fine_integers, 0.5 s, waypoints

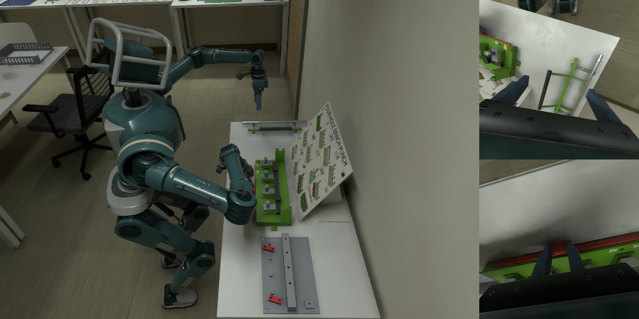R 393 -116 22, 35 -7 -93, 21 98 0, 27. L 511 270 172, -8 -27 -96, 13 95 -27, 110. Base. Camera 217 -1004 1007, 11 73 -67, 98 -19 -4
39304,-11581,2209,2905,27607,-485,2730,51064,27003,17241,-2172,-30460,4227,11000,0,0,0

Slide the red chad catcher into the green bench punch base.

39346,-11627,2150,2863,27619,-482,1928,53967,26811,18873,-3237,-31122,721,11000,-11,-17,-1
